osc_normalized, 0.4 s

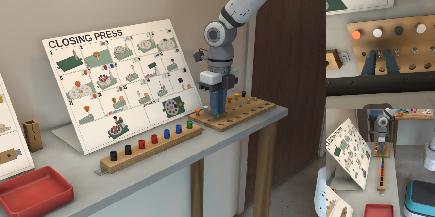R 501 209 24, 0 1 -100, 22 -98 -1, 19. Camera -276 777 424, 83 -42 -38, -46 -89 -3

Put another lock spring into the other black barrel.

[0.001, 0.001, -0.005, 0.000, 0.000, 0.000, 0.86]
